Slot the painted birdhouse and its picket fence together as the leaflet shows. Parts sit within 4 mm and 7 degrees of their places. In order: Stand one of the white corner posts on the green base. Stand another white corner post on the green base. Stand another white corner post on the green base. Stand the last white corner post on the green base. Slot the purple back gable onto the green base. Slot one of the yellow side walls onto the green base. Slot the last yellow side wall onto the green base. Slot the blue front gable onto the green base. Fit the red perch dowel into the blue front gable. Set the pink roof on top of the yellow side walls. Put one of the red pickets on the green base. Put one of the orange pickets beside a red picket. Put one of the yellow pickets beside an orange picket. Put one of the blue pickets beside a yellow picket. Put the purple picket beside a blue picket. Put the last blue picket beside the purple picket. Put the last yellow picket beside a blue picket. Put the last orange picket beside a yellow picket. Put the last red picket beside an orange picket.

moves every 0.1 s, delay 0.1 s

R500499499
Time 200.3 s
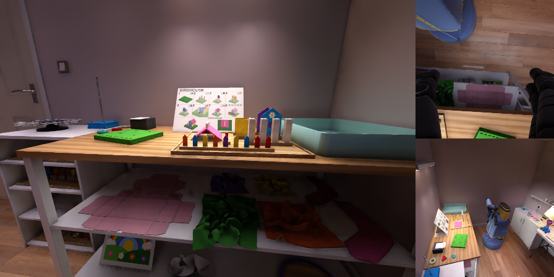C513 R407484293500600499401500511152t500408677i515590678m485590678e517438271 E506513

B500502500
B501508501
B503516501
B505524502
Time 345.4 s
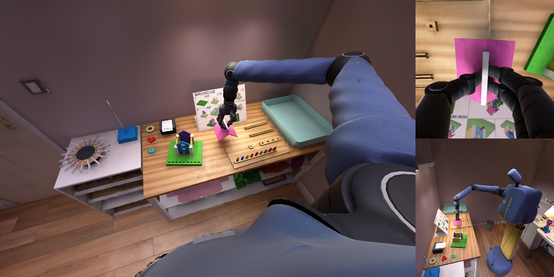C550 R525676427500600500402500478004t500486677i515512678m485513678e616561376 E478550

R443470484500506500500e461488519
R439475483500505501500e456476520
R437481483499505501500e449459520
R437488483499506501500e443454518
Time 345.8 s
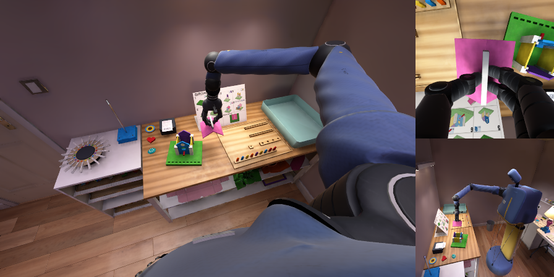C550 R500664421499600500401499487004t500486677i515512678m485513678e599554384 E478550

R437494483500506501500e441469515
R438499483500506501500e446492512
R441504483500505501500e447499509
R452512486500504501500e453497506
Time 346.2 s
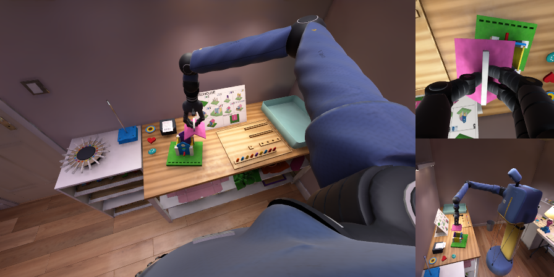C550 R473662414498600500400498496004t500486677i515512678m485513678e575541392 E478550

R466515490e467503504
R482516494e481509502
R495514497
R500507499
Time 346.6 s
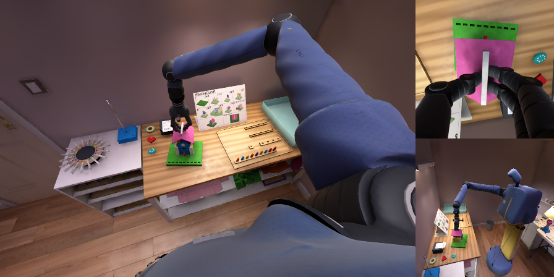C550 R458668410498600500400498499004t500486677i515512678m485513678e559540393 E478550

hold
hold
hold
R500503498500502500500
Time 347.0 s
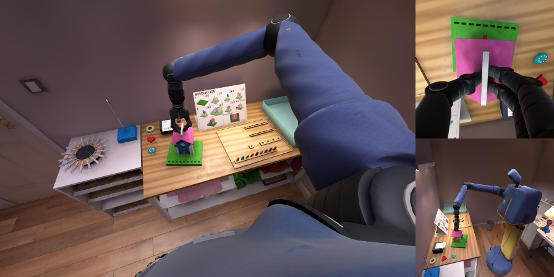C550 R457669410497600500400497499004t500486677i515512678m485513678e559541393 E478550

R500507497500504500500
R500506498
R500501499500501500500
R500500498t500519491i500484493
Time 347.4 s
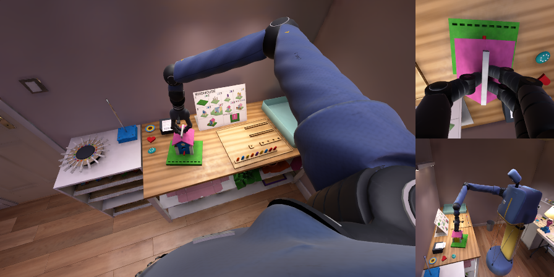C550 R458672409497600500400497503004t500486677i515512678m485513678e559543394 E478550

R499500498
R499502499
R499502499
R500501498
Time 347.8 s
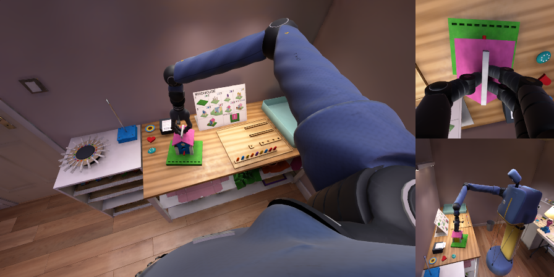C550 R458673410497600500400497503004t500486677i515512678m485513678e559544394 E478550

hold
hold
hold
R499504499
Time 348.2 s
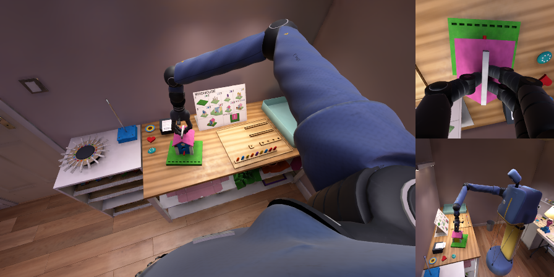C550 R458673409497600500400497503004t500486677i515512678m485513678e559544394 E478550

R499509499
R499510499
R499507499t500514494i500488495m500489496
R500503499t500505498i500496498m500496498
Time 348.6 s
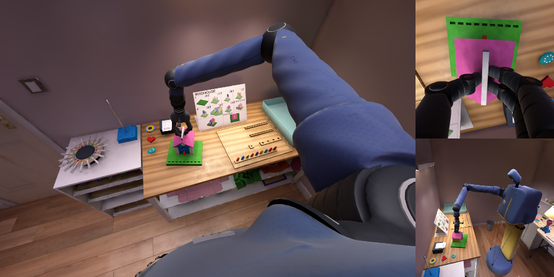C550 R458677410497600499400497503004t500486677i515512678m485513678e558546394 E478550

R500500499t500499500i500501500m500501500
Rt500498500i500502500m500502500
Rt500497500i500503500m500503500
Rt500496500i500504500m500504500
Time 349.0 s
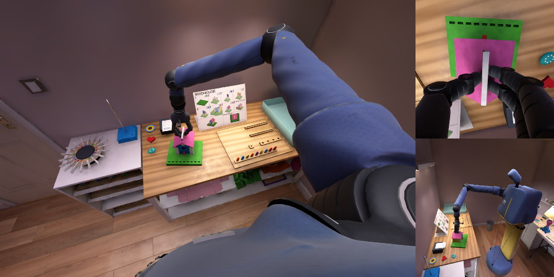C550 R458678410497600500400497503009t500484677i515514679m485515678e558547394 E478550

Rt500491500i500509500m500508500
Rt500493500i500507500m500506500
Rt500496500
hold
